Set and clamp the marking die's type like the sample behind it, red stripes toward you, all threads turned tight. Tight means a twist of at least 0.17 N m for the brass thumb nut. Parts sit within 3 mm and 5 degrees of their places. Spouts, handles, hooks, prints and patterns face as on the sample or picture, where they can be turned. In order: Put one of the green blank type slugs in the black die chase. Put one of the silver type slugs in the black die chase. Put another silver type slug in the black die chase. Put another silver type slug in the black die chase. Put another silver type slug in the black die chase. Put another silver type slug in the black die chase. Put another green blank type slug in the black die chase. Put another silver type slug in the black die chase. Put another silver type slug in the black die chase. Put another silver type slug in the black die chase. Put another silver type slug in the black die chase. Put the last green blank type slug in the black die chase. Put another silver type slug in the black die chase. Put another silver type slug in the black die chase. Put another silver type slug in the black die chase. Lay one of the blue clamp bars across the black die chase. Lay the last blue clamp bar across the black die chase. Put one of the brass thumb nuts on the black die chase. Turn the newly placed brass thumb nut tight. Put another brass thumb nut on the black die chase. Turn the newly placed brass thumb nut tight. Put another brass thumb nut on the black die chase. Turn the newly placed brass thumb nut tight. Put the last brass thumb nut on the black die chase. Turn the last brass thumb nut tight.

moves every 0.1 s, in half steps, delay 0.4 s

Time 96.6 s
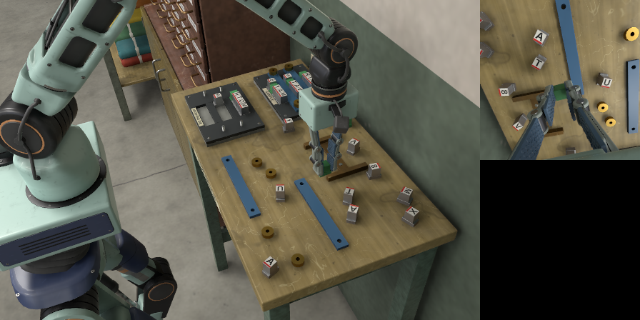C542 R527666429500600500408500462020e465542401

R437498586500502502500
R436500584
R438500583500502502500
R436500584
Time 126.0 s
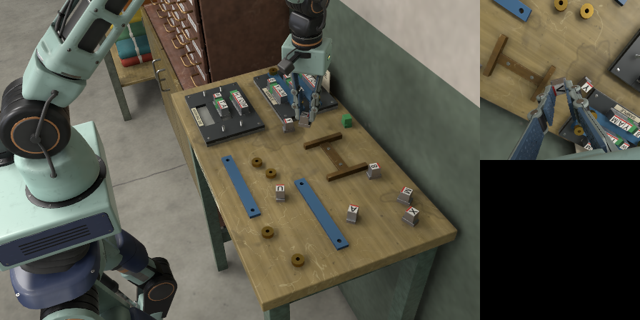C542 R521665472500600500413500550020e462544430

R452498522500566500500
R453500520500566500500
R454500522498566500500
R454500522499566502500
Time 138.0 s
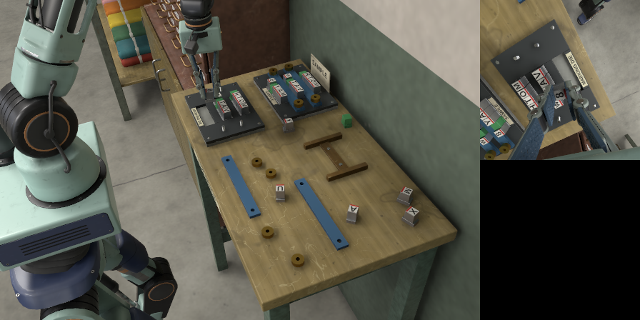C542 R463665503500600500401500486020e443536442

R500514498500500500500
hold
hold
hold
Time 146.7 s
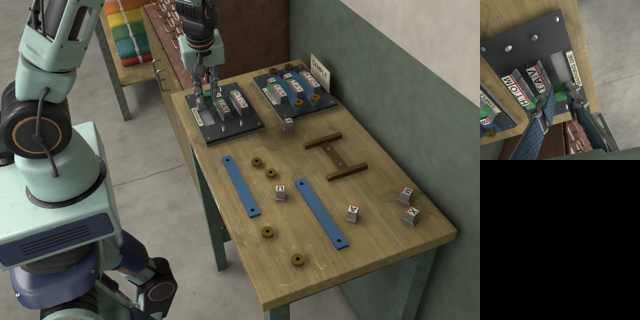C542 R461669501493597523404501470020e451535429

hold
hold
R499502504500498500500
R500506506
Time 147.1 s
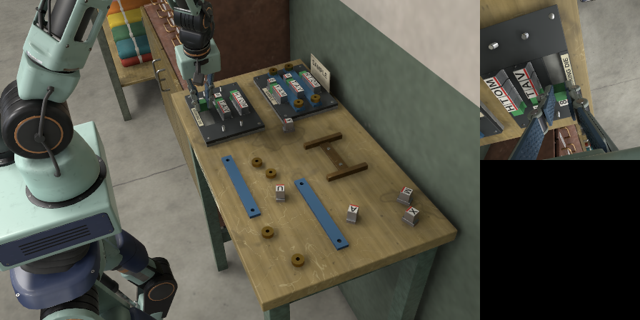C542 R459674501493597523405500467020e453537432

R499508504
R500510502
R500510500
R500508502
R499506502
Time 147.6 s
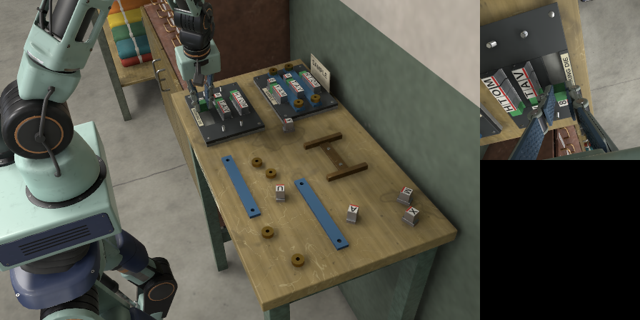C542 R459675502492597522406500467020e453538433

R499504502
hold
hold
R500500500500500500510
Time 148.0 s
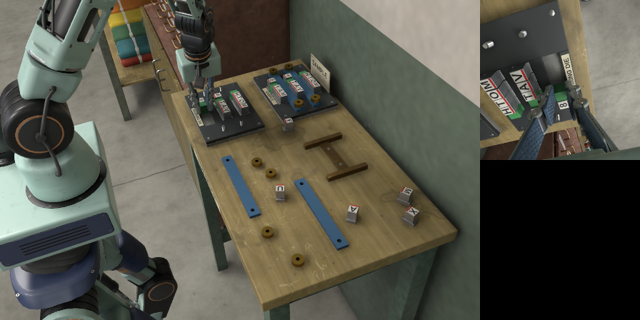C542 R459677502492597523406500467020e454540435

hold
hold
hold
R500498500
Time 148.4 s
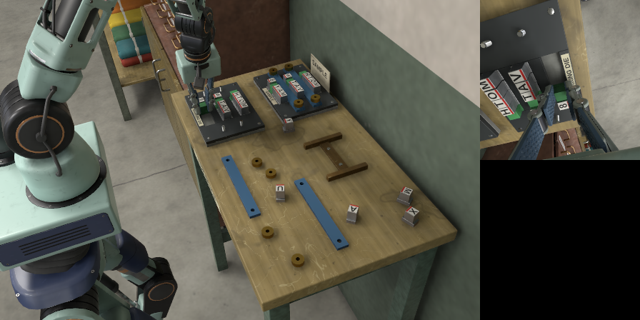C542 R459677503492597523406500467020e454540435

R500488500
R502476500
R507466496
R517464494498500500500
R538476486496502499500
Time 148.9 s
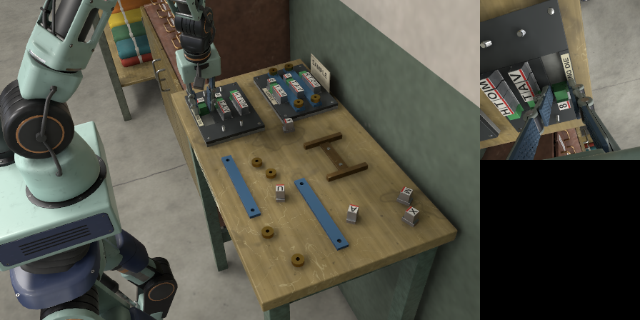C542 R459677503492597523406500467030e454540435

R560492477491506498500
R583498469489508499500
R598500463489508497500
R603502460489508497500
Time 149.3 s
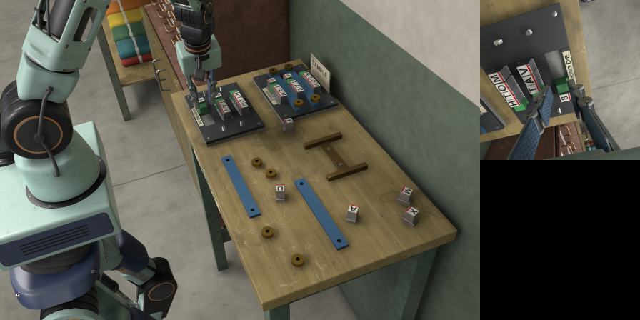C542 R461671502493597522406500467030e452537431

R605502459486510495500
R606502461486510495500
R602502464489508497500
R594508464489508497500
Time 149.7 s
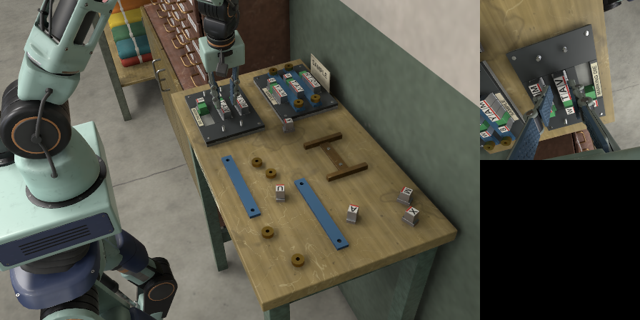C542 R478669495495599515404500472030e456538428

R581516470489508497500
R557518480493506496500
R536516487495502497500
R515508494
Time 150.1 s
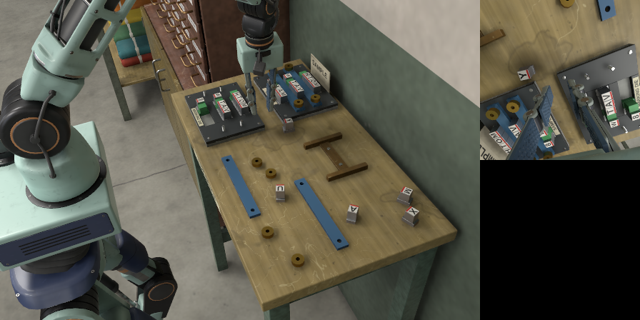C542 R501670487498600506402499479030e463544427

R504502499
hold
hold
R498508500
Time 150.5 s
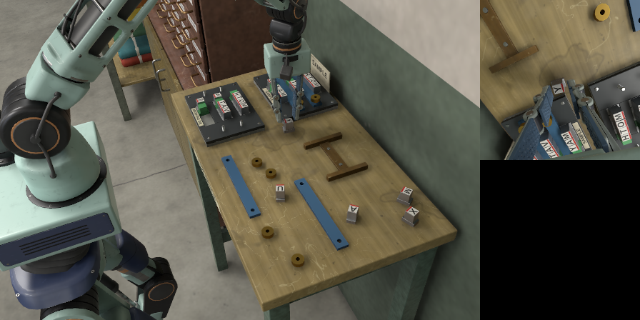C542 R515673481499600500402499482030e469550429

R499514502
R499518502500498500500
R500520500
R500516500
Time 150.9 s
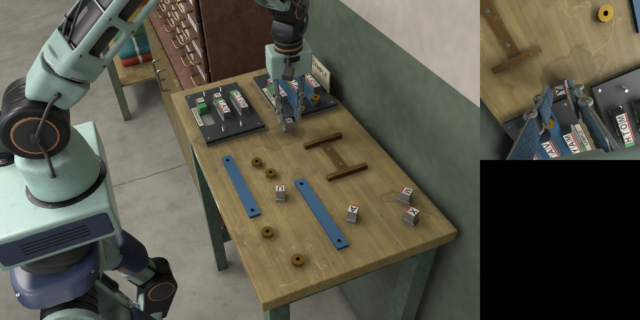C542 R515673481500600500402500482030e468550429

R500510500
R500506500
hold
hold
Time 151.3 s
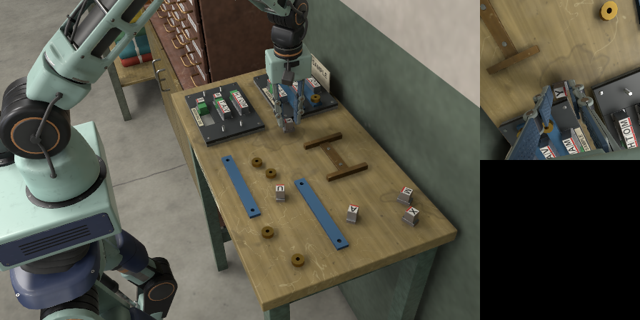C542 R515677481500600500402500482030e470552430

hold
R500498502500500500485
hold
R498500500
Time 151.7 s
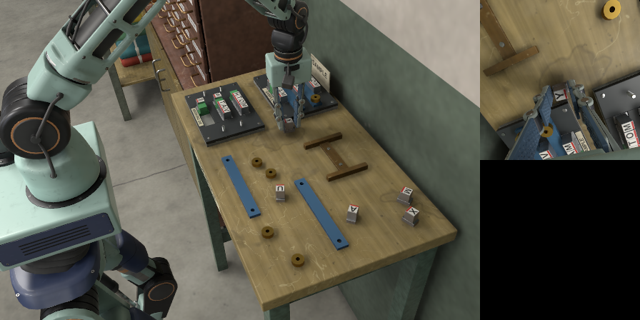C542 R515679481500600500402500482030e470553430

hold
hold
hold
R502494500
R502482500
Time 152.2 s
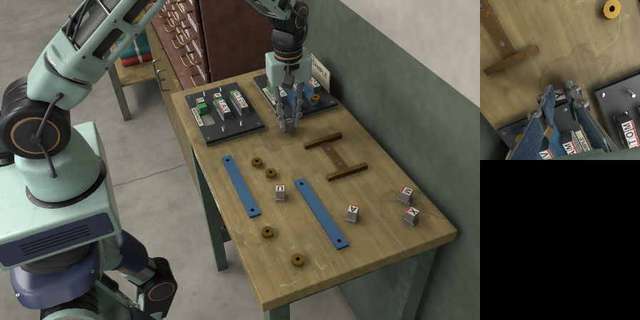C542 R515678481500600500402500482020e470553430

R496462501
R490442502
R473442509500498500500
R452460514500496500500
R427480522498494500500
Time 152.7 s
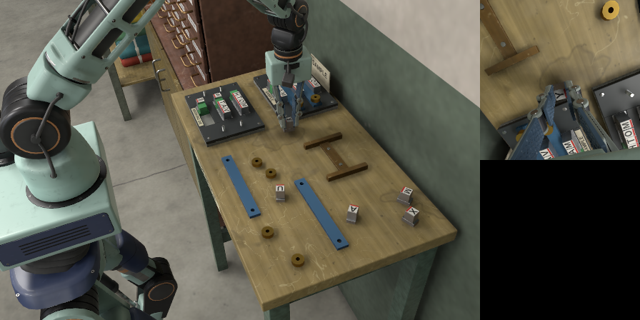C542 R515677481500600500402500481020e470552430

R406492529498492500500
R399498531500492500500
R395500532500492502500e466478513
R395500532500492502500
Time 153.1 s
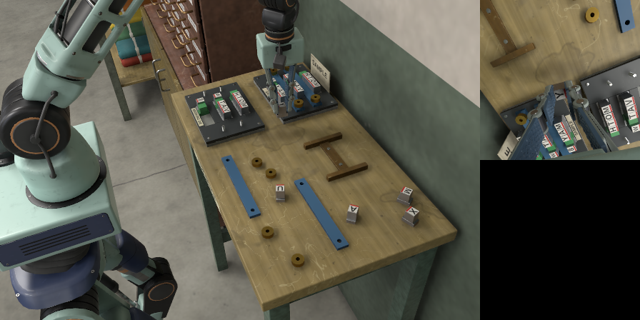C542 R509666483501600500402501480020e463544428

R395500532499492502500
R400502531500492502500
R414508526500494500500
R438518517500496500500
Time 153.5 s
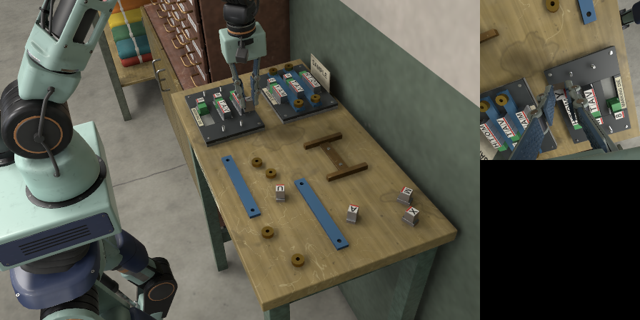C542 R487665490501600500403501474020e454538431

R462532512
R483534506500498502500
R494526501
R498514500
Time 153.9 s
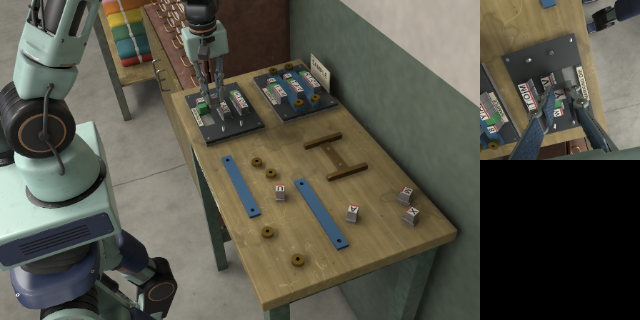C542 R466666497501600500405501469020e446535436

R500506498
hold
hold
hold
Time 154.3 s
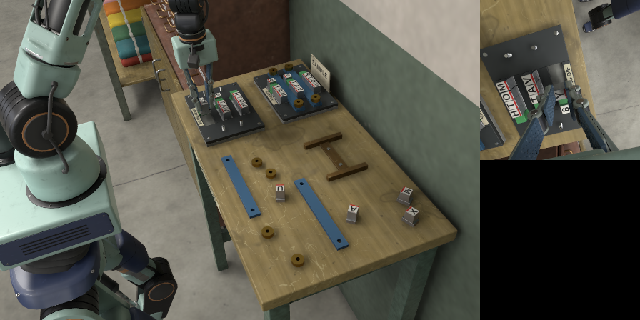C542 R460672499500600500405500467020e447537441

R501502504
R502504508500498500500
R500508506
R499510502
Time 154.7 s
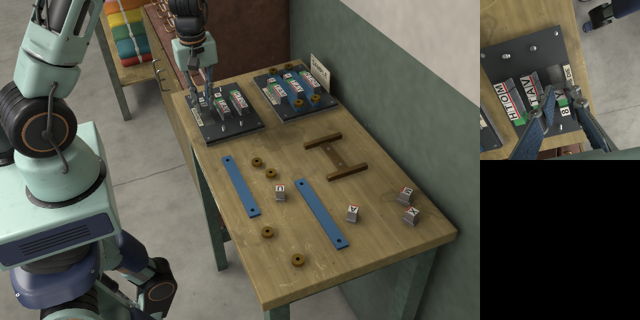C542 R460673498500600500405500467020e447538441

R498510500
R500510502
R500508502
R500504502
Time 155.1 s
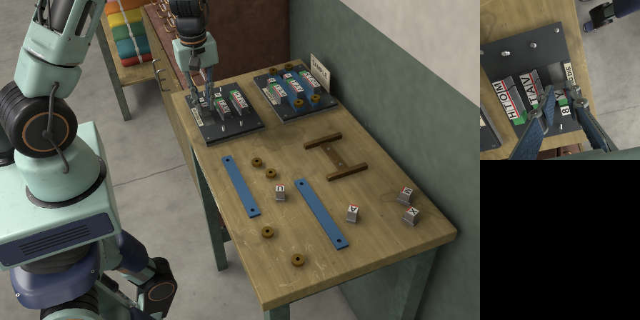C542 R460674500500600500406500466020e448539443

hold
R500500500
hold
hold
